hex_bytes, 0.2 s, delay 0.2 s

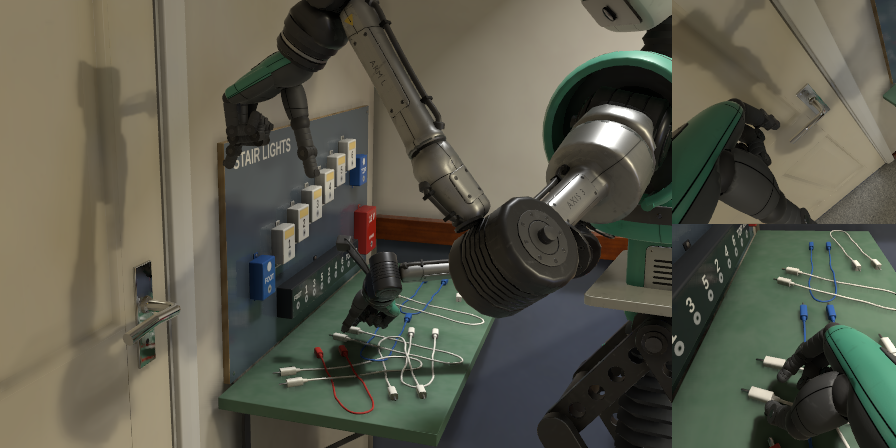R 35 547 1477, -51 80 31, 53 0 85, 11, tips 15 28 124, 15 65 126, 6 43 74, -10 40 66, -22 39 59. L -78 145 930, 0 100 0, 86 0 -50, 72, tips 15 12 123, 15 -106 124, 6 -44 74, -10 -40 66, -21 -39 60. Base. Camera 1389, 0 23 97, 100 -1 0

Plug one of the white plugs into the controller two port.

7E680588D800800800E1780080080080080080080080080080080080080080080080080080080080080040E800800800800800800800800800800800800800800800800800800
